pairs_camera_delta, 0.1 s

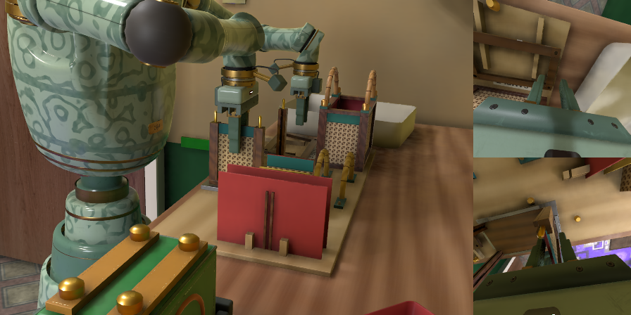R 2 -26 1054, -2 95 31, -33 28 -90, 28. L 176 -104 1434, -4 95 31, 34 -28 90, 30. Base. Camera 406, 3 -95 -31

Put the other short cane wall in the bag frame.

R: position x=+1 y=-21 z=-7 rotation rx=+0.1 ry=+0.0 rz=+0.1 | L: position x=+0 y=+0 z=+0 | base forward=+0 left=+0 turn_left=+0.0
